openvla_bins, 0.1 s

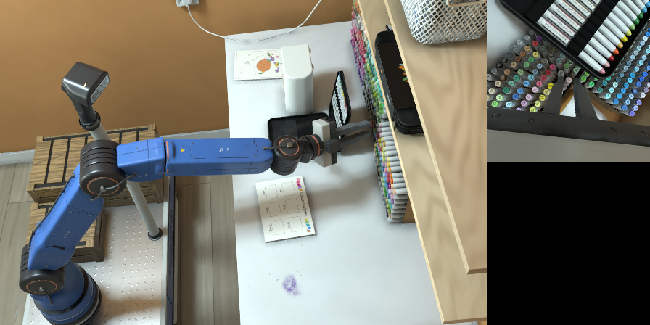R 355 -98 1719, 88 -29 37, -11 -89 -44, 21. Camera 1544, -10 -58 -81

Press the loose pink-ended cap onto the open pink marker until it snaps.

116 134 119 128 128 128 41
